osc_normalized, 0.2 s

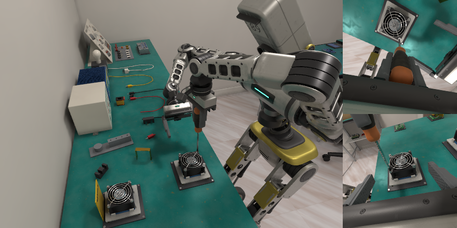R 382 -81 125, 11 92 -38, 99 -12 0, 110. L 354 -13 217, 0 0 -100, 11 -99 0, 29. Base. Camera 649 517 694, -28 -76 -59, -93 37 -3

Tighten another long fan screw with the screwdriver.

[0.000, 0.000, 0.000, 0.000, 0.000, 0.000, -1.00, -0.005, 0.002, 0.000, 0.002, 0.000, -0.646, 0.99, 0.000, 0.000, 0.000]
